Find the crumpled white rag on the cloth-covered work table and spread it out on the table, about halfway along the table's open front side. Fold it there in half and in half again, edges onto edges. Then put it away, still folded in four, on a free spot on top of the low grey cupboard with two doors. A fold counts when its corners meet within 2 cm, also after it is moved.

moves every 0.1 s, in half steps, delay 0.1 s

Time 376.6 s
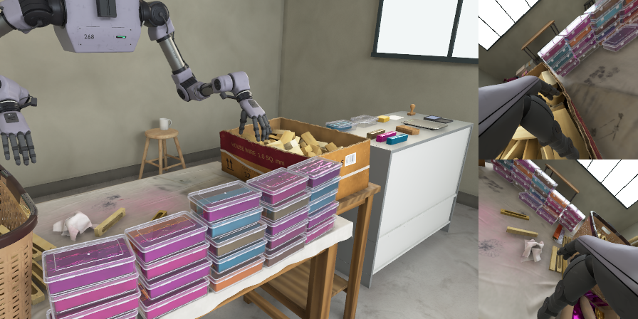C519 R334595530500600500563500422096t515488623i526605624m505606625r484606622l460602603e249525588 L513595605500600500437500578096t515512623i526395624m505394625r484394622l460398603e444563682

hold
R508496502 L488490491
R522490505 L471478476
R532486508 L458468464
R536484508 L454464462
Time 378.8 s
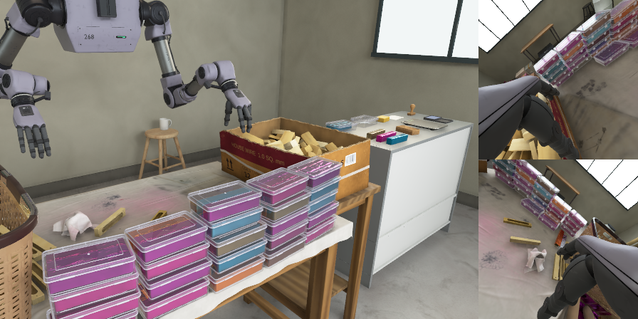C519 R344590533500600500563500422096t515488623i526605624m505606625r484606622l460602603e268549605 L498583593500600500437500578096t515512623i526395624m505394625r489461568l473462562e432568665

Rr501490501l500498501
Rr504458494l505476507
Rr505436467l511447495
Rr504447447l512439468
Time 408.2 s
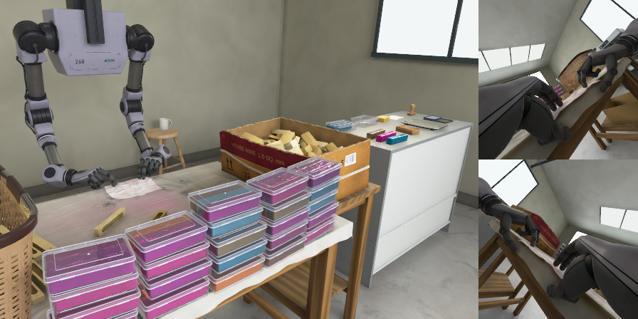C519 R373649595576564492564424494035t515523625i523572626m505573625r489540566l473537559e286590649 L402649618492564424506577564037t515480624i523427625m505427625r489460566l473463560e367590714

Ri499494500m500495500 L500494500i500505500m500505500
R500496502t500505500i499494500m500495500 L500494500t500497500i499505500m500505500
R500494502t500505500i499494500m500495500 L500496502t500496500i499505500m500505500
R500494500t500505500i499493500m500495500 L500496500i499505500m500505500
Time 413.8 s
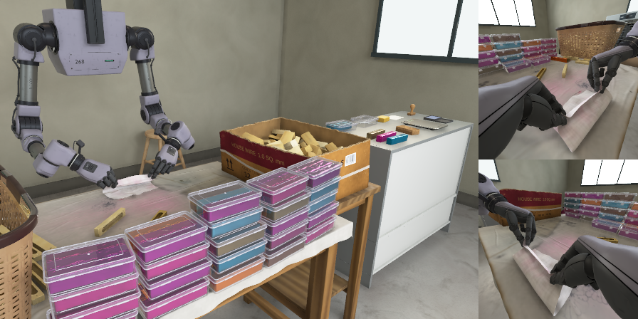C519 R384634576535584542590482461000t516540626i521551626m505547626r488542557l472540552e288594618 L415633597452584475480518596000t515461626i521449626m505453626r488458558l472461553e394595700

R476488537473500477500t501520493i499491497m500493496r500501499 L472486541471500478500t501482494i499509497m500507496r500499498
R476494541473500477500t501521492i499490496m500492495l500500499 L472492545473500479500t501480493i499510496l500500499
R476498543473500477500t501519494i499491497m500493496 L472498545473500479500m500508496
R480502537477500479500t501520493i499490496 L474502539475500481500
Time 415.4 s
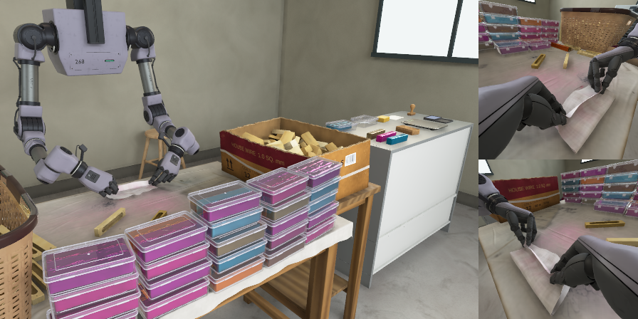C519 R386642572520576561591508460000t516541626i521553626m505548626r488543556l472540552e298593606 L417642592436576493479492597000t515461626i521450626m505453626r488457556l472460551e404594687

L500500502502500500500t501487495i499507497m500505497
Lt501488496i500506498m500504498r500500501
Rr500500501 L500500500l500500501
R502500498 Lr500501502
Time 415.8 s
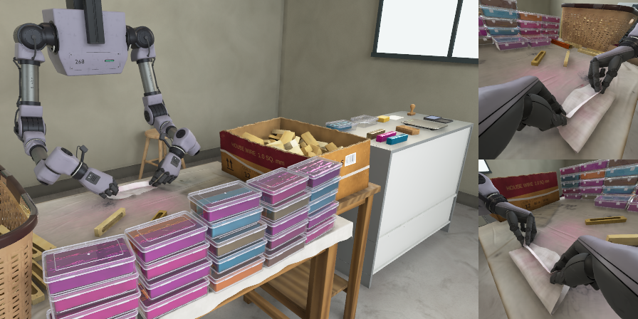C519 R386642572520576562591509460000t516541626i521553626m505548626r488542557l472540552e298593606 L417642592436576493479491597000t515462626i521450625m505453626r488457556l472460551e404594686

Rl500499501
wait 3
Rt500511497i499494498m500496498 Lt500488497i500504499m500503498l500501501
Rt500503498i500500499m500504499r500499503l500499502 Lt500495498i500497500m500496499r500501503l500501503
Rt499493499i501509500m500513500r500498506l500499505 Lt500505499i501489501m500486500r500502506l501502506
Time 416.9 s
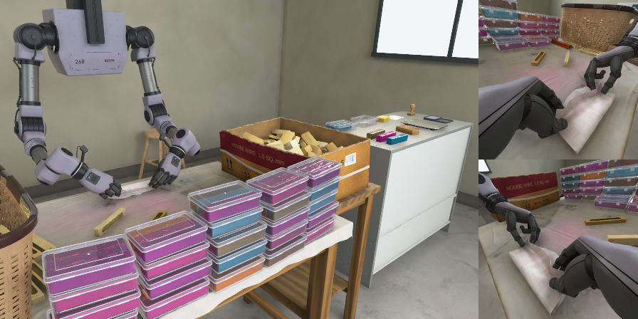C519 R386642572520576562591509460020t515530624i522566626m505564625r489540565l473537559e299593606 L417642592436576493479491597021t515471624i522434626m505435625r489460565l473463559e404594686

Rr500500501
Lt500499500
hold
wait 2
R498494496 L504494500
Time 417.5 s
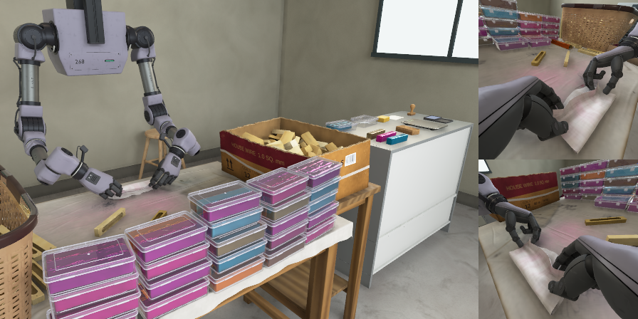C519 R386642572520576562591509460022t515528624i522566626m505566625r489540566l473537560e299593606 L417642592436576493479491597022t515472624i522434625m505435625r489460566l473462559e404594686

R495480484498498500500 L518480501498502498500
R493468472494492498500 L530468502496506496500
R494466466488484495500 L532466502495514490500
R494472468482476495500 L528470501491524482500
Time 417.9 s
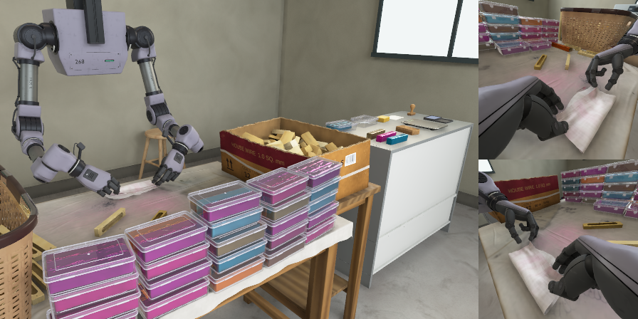C519 R385636567518579559593506465022t515528624i522566626m505566625r489540566l473537560e298592602 L422636593438579494484494598022t515472624i522434625m505435625r489460566l473462559e408593686

R494476470474470493500 L526476503489532475500
R495482472470464490500 L524482503487536473500
R497484472466460490500 L522484501483542471500
R497486472466456490500 L522486501484544469500
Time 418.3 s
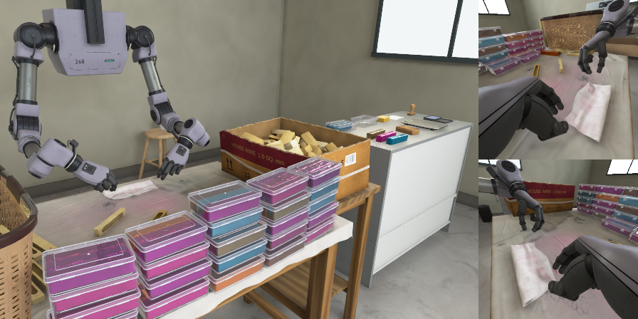C519 R383633560509589545599495489022t515528624i522566626m505566625r489540566l473537560e300590595 L428632593454589500509505599022t515472624i522434625m505435625r489460566l473462559e413591684

R495486474464456490500 L522486503484544467500
R495486474464458490500 L520486505484542467500
R493486476464456490500 L520486505484544467500
R493486474466456490500 L520488505484544467500
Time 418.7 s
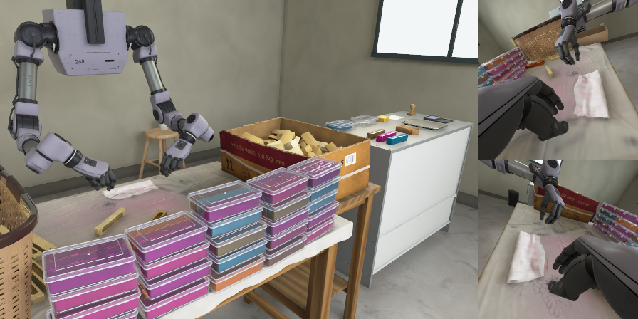C519 R382630554505597522597490523022t515528624i522566626m505566625r489540566l473537560e302589591 L433630594477597499542510590022t515472624i522434625m505435625r489460566l473462559e416590681

R495488474464456490500 L522488503482544467500
R495490478470464490500 L518490503485536473500
R497494490484480495500 L510494503493520486500
hold
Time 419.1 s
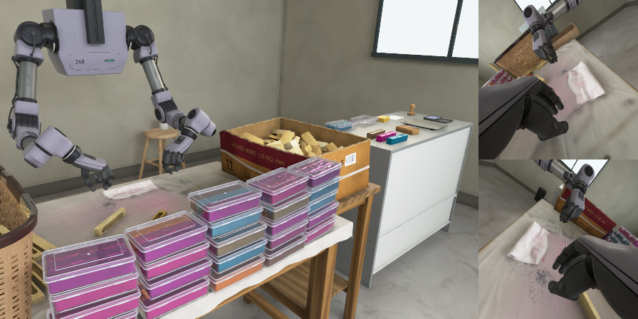C519 R381628549508600504587491548022t515528624i522566626m505566625r489540566l473537560e303587588 L438628594495600493565509575022t515472624i522434625m505435625r489460566l473462559e418589680

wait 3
L498500500
R500502502 L496500502
hold
hold
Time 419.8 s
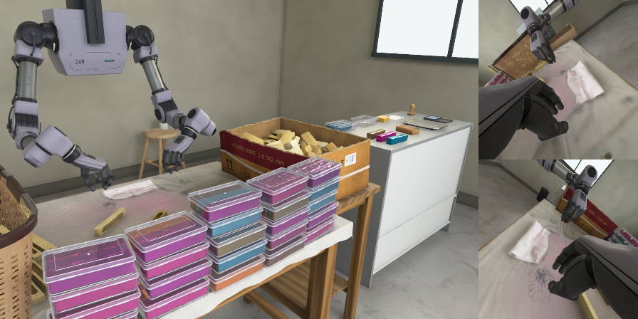C519 R381628549507600504587492548022t515528624i522566626m505566625r489540566l473537560e303587588 L437628595495600493565509575022t515472624i522434625m505435625r489460566l473462559e417589680

hold
Ri500498500m500499500 L484506497500516500500t500499500m500501500
Rt500504500i500496500m500496500 L466510494502530498500t500496500i500503501m500504500
Rt500504499i500497499m500498499r500500499 L458510490502536498500
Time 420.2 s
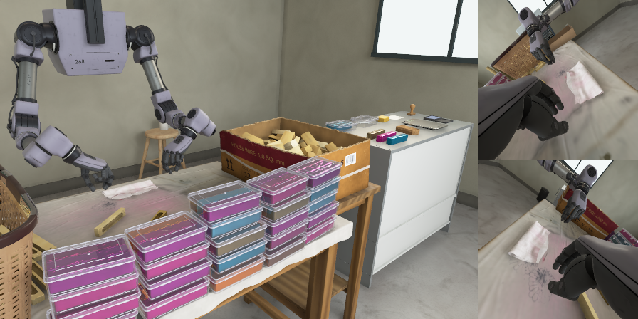C519 R381628549507600504587492548022t515528624i522565626m505565625r489540566l473537560e303587588 L435629595494600493571509570021t515471624i522434625m505435625r489460566l473462559e416589678

Rt500501500i500498500m500499500r500499500 L458508490500538498500i500504500
Ri500499500r500499500 L460510492500538498500t500495499m500503499
Rt500504500i500497500m500498500r500500499l500500499 L462510494502536498500t499500500m500501500
Rt500500501i500499500m500499500r500501500l500501500 L458510492502536498500t500501500
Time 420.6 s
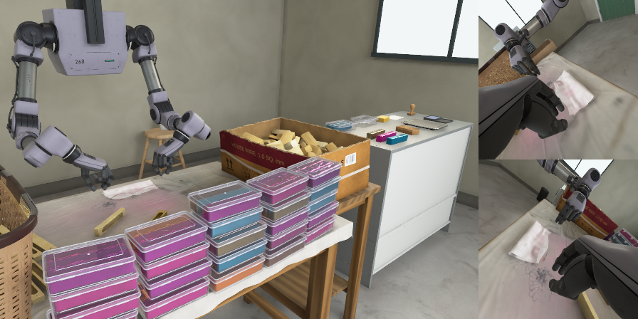C519 R381628549507600504587492548017t515531624i522562626m505564625r489539566l473537560e303587588 L426631593494600496587507549012t515466624i522438625m505439625r489460566l473462559e413588670

Rt500501500i500499500 L460510490500536498500m500499500
Ri500501500m500499500r500500501 L460510492500536498500t500501500
L460510492502536498500
Rl500499500 L460510492502536498500
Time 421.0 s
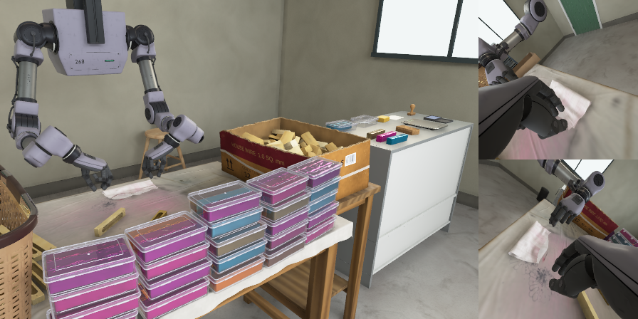C519 R381628549507600504587492548014t515532624i522561625m505562625r489540566l473538560e303587588 L418633591495600497597505524014t515468624i522438625m505439625r489460566l473462559e408587663

L462510492502534498500
L466514494502528500500
L470518494500524500500
L480524495500518498500
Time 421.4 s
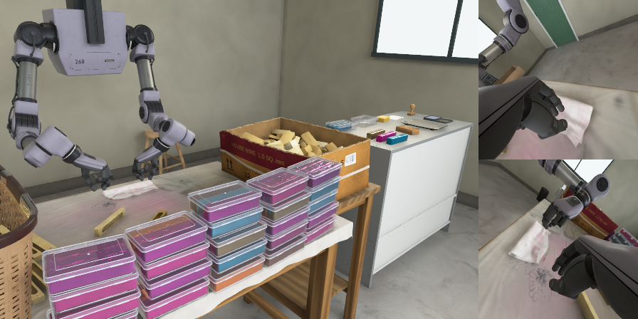C519 R381628549507600504587492548014t515532624i522561625m505561625r489540566l473537560e303587588 L410636590496600500600504501014t515468624i522438625m505439625r489460566l473462559e404585657

L486530497500514498500
L494534500
L498534500
L500524502
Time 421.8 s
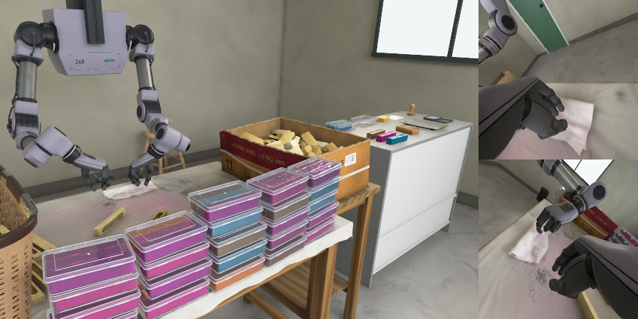C519 R381628549507600504587492548014t515532624i522561625m505561625r489540566l473537560e303587588 L407642589496600500600504493014t515468624i522438625m505439625r489460566l473462559e404584655

L500508504500498500500
R498500500 L497506514500486500500
L497506522500472500500
L497506526500464502500
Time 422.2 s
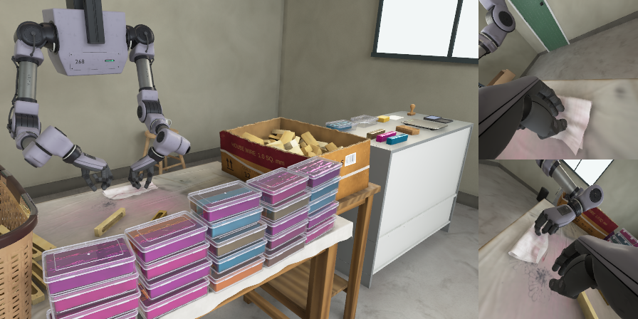C519 R381628548507600504587492548014t515532624i522561625m505561625r489540566l473537560e303587588 L408643590497600499600503499013t514467624i522438625m505439625r489460566l473462559e402587659

L499506528502462502500
L497506526502462500500t502502501
L497506526500464500500
L495506526500464502500
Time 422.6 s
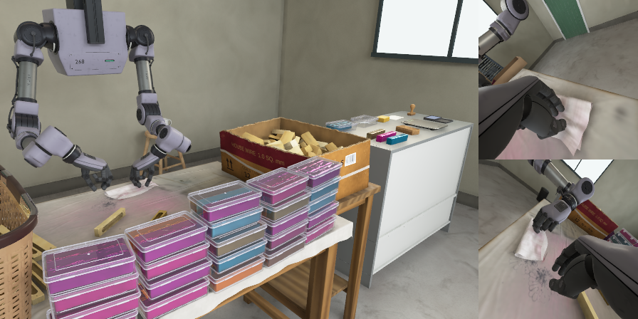C519 R381628549507600504587492548014t515532624i522561625m505561625r489540566l473537560e303587588 L407644595497600498597503526013t514466624i522438625m505439625r489460566l473462559e398591669

L495506526502464502500t503503501
L495506526502462500500
L495506524502464500500t503504501
L493506524500464502500
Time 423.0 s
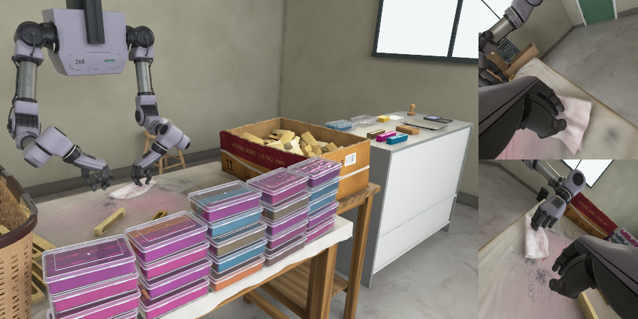C519 R381628549507600504587492548014t515532624i522561625m505561625r489540566l473537560e303587588 L407643599498600498587503550013t515466624i522438625m505439625r489460566l473462559e394594679

L493506524500462502500
L491506524500462500500
L491506522502462500500t502504501
L491506520502464502500
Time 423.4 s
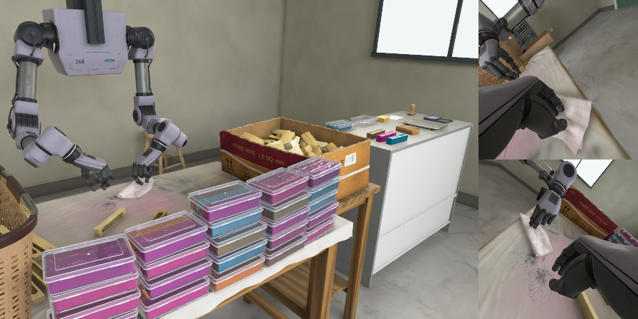C519 R381628549507600504587492548014t515532624i522561625m505561625r489540566l473537560e303587588 L406643602498600497570504571013t515467624i522438625m505439625r489460566l473462559e388595689

L493506518500464502500
L493506518500462500500t502505501
L491506518500462500500t502505502
L491506516500464500500
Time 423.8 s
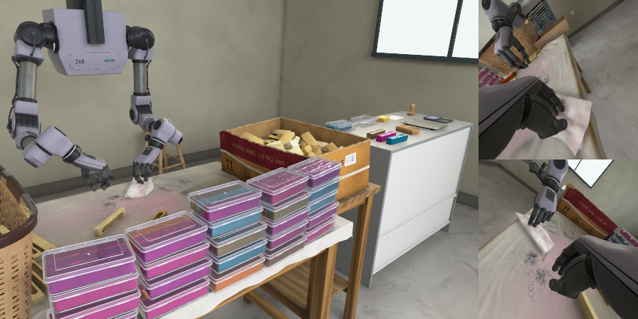C519 R381628549507600504587492548014t515532624i522561625m505561625r489540566l473537560e303587588 L405643605499600496549504587013t515467624i522438625m505439625r489460566l473462559e381595696

L491506516500464502500
L491508516500464502500
L491508514500466500500t501505501
L491508512502478500500
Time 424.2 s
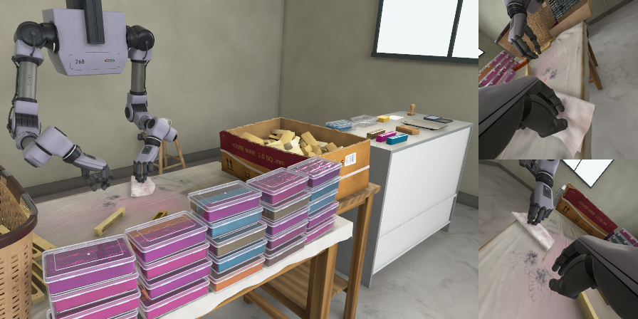C519 R381628549507600504587492548014t515532624i522561625m505561625r489540566l473537560e303587588 L404643607500600496526504596013t516467625i522438625m505439625r489460566l473462559e374594702

L491504512t501506501
R502500502 L493488512498498502500
R508500504 L497470512494500502500
R518498509 L499464518488502503500t499500499
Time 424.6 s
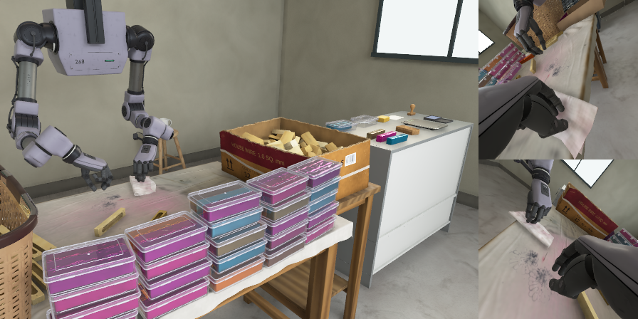C519 R381628549507600504587492548014t515532624i522561625m505561625r489540566l473537560e304587588 L403642609500600495519505598018t516471626i522438625m505439625r489460566l473462559e372593704

R530496510 L501472524482502505500t499497499
R537496514 L498484532476504507500t499496499
R543496516 L498490538472504507500
R545496516 L498494542470504506500
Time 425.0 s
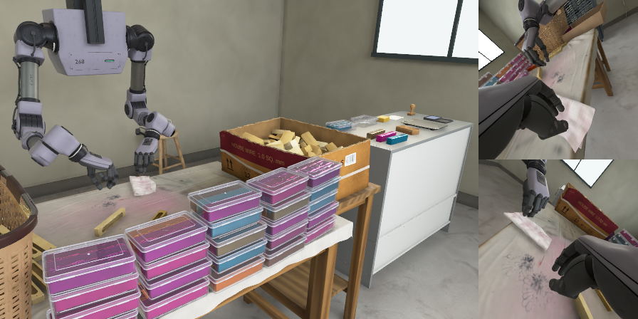C519 R388627551507600504587492548014t515532624i522561625m505561625r489540566l473537560e310588590 L402636614496598481521519596015t515469625i522438625m505439625r489460566l473462559e375591716

R547494516 L498496542468504508500
R549494517 L498498542468506508500
R547496518 L500500542468506508500
R549494519 L498500544468504508500
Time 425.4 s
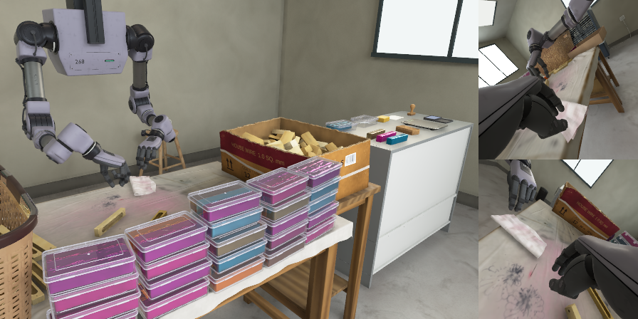C519 R398627555507600504587492548014t515532624i522561625m505561625r489540566l473537560e319587592 L402635622489591460523542588014t515468625i522438625m505439625r489460566l473462559e375587728

R545494516 L498500540470502506500
R528498509 L499500524480502503500
R510500503 L500500508
hold
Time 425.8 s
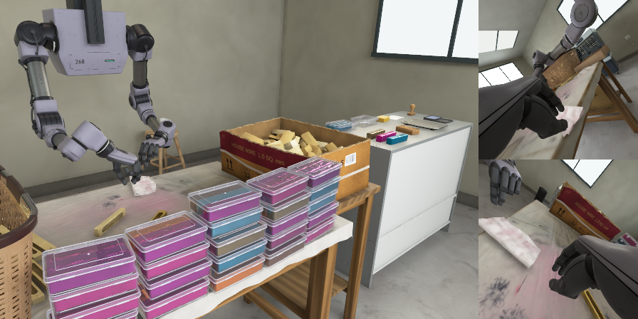C519 R405626558507600504587492548014t515532624i522561625m505561625r489540566l473537560e324586593 L402634628484582445523558579014t515468625i522438625m505439625r489460566l473462559e374585732

hold
L500512496492502504500t500502500i500498500m500498500
L502526492484506505500t500505500i501495500m500494500
L501534490482508507500t500509500i501491500m500491500
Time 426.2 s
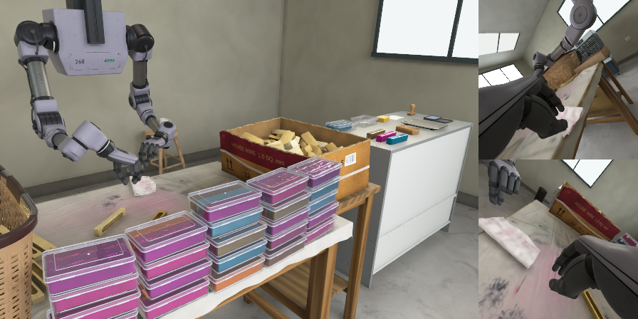C519 R405626558507600504587492548014t515532624i522561625m505561625r489540566l473537560e324586593 L401636627482579442523561576016t515469625i522438625m505438625r489460566l473462559e374586730

L501534490482508507500t500511500i501489500m500489500
L500534492482508507500t500512500i501489500m500489500
L502534492482508507500i501492500m500491500
L503532490482508507500m500495500
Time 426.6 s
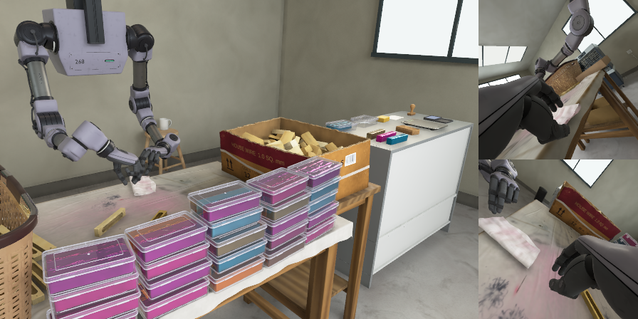C519 R405626557507600504587492548014t515532624i522561625m505561625r489540566l473537560e324586593 L401643625475569432524572565041t515481625i523425625m505425625r489460566l473462559e377590721

L501530488484508505500i500498500
L499528486486508505500
L497522484488506503500t500501500
L493514480
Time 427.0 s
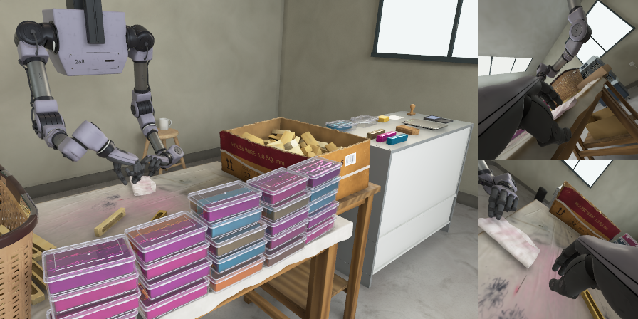C519 R405626557507600504587492548014t515532624i522561625m505561625r489540566l473537560e324586593 L401649622468559426523581554047t515484625i523422625m505422625r489460566l473462559e382593712

L489506475498502502500
L487502471
L489500473500500500500
L493500484
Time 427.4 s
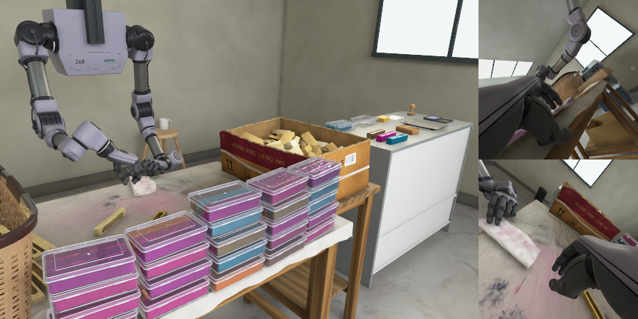C519 R405626557507600504587492548014t515532624i522561625m505561625r489540566l473537560e324586593 L399650617466557425523582552048t515485625i523422625m505422625r489460566l473462559e381594707

L496500494
hold
hold
L500498500t500498500i500501500m500501500
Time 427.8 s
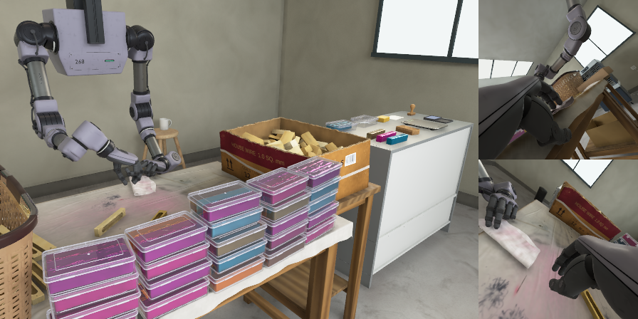C519 R405626557507600504587492548014t515532624i522561625m505561625r489540566l473537560e324586593 L398650615467557425523582552048t515485625i523422625m505422625r489460566l473462559e381594706

L500496502t500495500i500505500m500505500
L500496502
L502494502t500495500i500504500m500505500
L502494500t500495500i500504500m500505500
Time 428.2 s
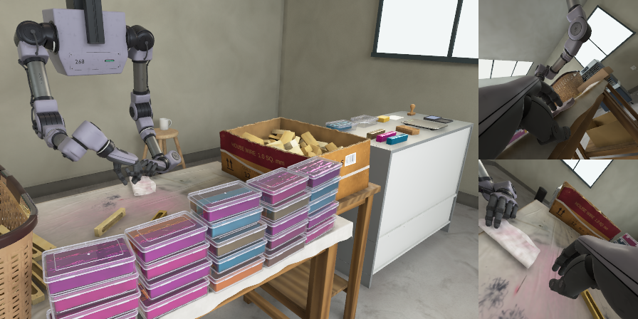C519 R405626557507600504587492548014t515532624i522561625m505561625r489540566l473537560e324586593 L398649615467557425523582552038t515480625i523427625m505427625r489460566l473462559e381594707

L500494500i500504500m500505500
L500496500t500496500i500504500m500505500
L500494500t500495500i500504500m500505500
Lt500495500i500504500m500505500
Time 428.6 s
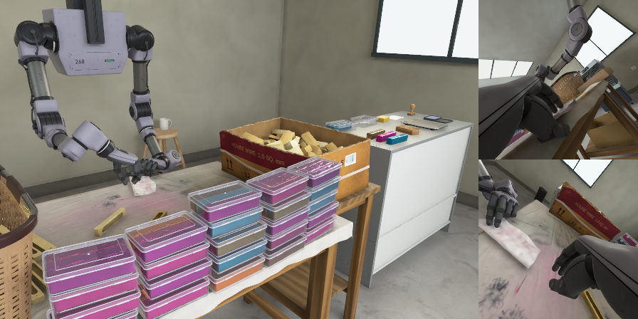C519 R405626557507600504587492548014t515532624i522561625m505561625r489540566l473537560e324586593 L398648616467557425523582552029t516476625i522431625m505433625r489460566l473462559e380594708

L500494502t499495499i500504500m500505500
Lt499494499i500504500m500505500
L500494500t499495500i500504500m500505500
L502494500i500504500m500505500
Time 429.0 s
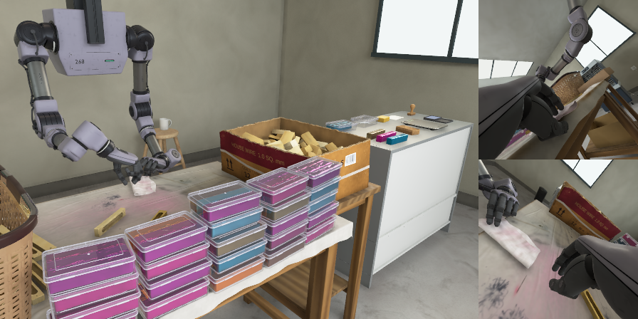C519 R405626557507600504587492548014t515532624i522561625m505561625r489540566l473537560e324586593 L398647616467557425523582552018t515470624i522436625m505439625r489460566l473462559e380594709

L502494500t500496500i500504500m500505500
L502494498t499494500i500504500m500505500
L500494498t499494499i500504500m500505500
L500494498t499494499i500505500m500505500
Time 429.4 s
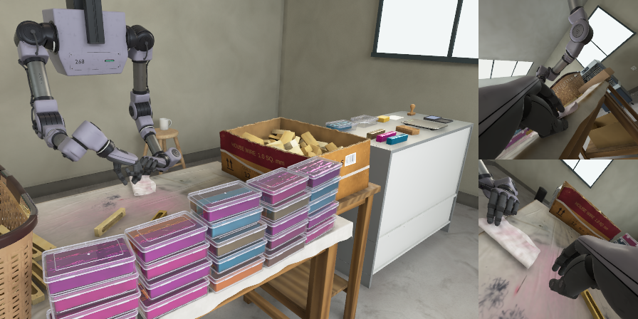C519 R405626558507600504587492548014t515532624i522561625m505561625r489540566l473537560e324586593 L398646616467557425523582553009t516467625i522441625m505445625r489460566l473462559e380593709

L502492498502500502500t499493499i500505500m500505500
L504478492512496509500i500505500m500505500
L507464486521492517500t499494500i500505500m500505500
L509458478525490521500t498493499i500505500m500504500
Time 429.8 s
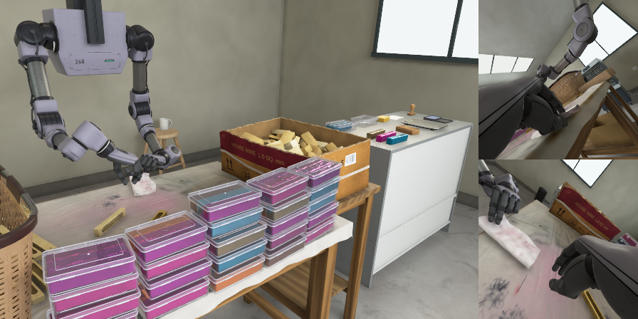C519 R405626558507600504587492548014t515532624i522561625m505561625r489540566l473537560e324586593 L398642615465561429517579560000t516463625i521447625m505451626r489460566l473462559e377593712

L513458473527490523500t499493500i500505500
L514460469527490523500t500492499i499506498m500503499
L516464465527490523500t500492498i500504499m500504498
L518470459525488521500t501485495i499508497m500507496r500500498l500500499
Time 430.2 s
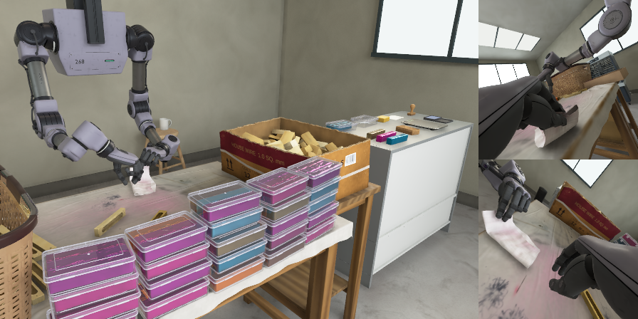C519 R405626558507600504587492548014t515532624i522561625m505561625r489540566l473537560e324586593 L401634609459568440500566575000t515462626i521449626m505451627r489460566l473462559e377592712

L520476453525488521500t502479493i499510497m500510495r500500497l500500497
L523484451527490523500t502479493i499511496
L525490451527490523500r500500497
L522498453527490523500r500500497l500500498
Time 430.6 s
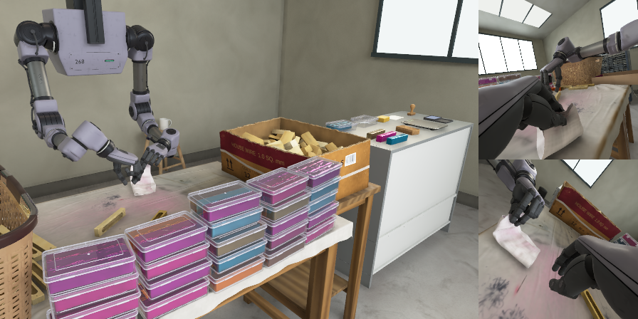C519 R405626557507600504587492548014t515532624i522561625m505561625r489540566l473537560e324586593 L405630599452572450484549586000t515462626i521449626m505451627r489460563l473462556e382594706

L520504455527490523500l500500498
L518512457527490521500r500500497l500500498
L518518461527490521500l500499498
L516524467529488524500r500499497l500499498
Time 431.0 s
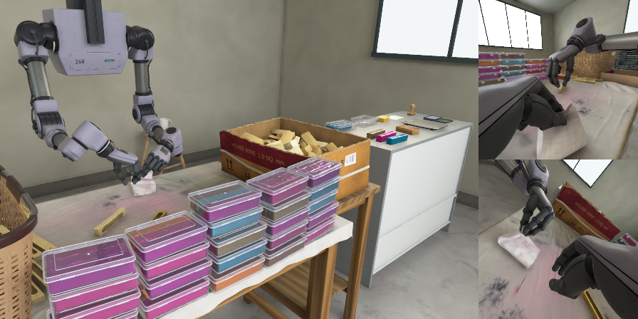C519 R405626557507600504587492548014t515532624i522561625m505561625r489540566l473537560e324586593 L409632591443572461472528592000t515462626i521449626m505451627r489460559l473462554e388595697

L513530473529488524500l500499498
L511534479527490521500r500499498l500499498
L507534484525492519500r500499498
L504522492515494513500r500499499l500499499
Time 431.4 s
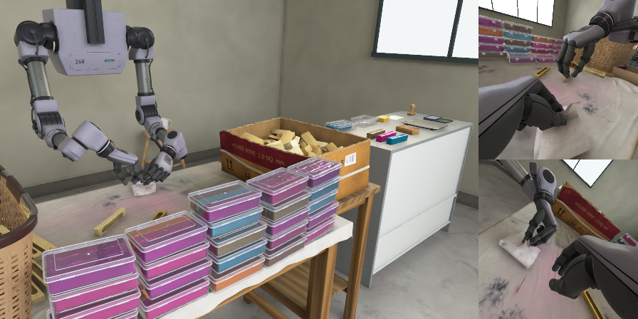C519 R405626557507600504587492548014t515532624i522561625m505561625r489540566l473537560e324586593 L411639586434569471462503593000t515462626i521449626m505451627r488459557l472461552e393595689

Lr500498499l500499499
hold
hold
L502500494500498500500
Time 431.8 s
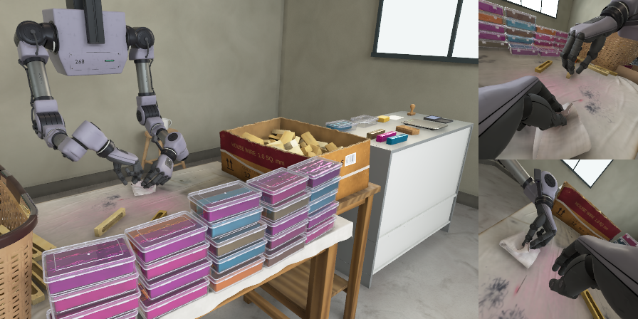C519 R405626557507600504587492548014t515532624i522561625m505561625r489540566l473537560e324586593 L411640586433568471461500592000t515462626i521449626m505451627r488457556l472460551e394595689

L505500488500496500500
L507500484500496500500
L505500486500496500500
L502500492
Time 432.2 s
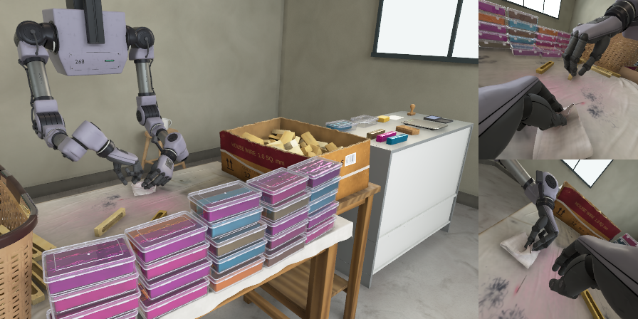C519 R405626557507600504587492548014t515532624i522561625m505561625r489540566l473537560e324586593 L412640583434568469458500591000t515462626i521449626m505451627r488457556l472460551e394595687

hold
hold
L504500500500492500500
L508500498500486500500
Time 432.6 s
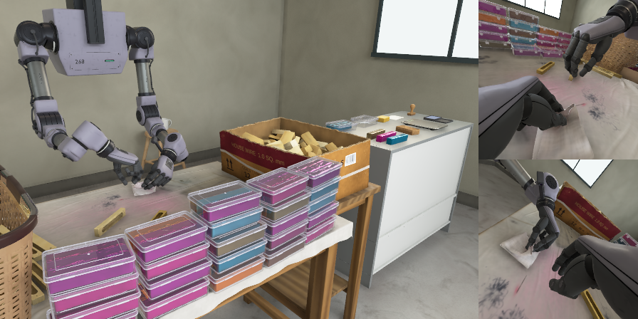C519 R405626557507600504587492548014t515532624i522561625m505561625r489540566l473537560e324586593 L413640583434568468456500590000t515462626i521449626m505451627r488457556l472460551e394595687

L504500500500488500500
hold
hold
hold
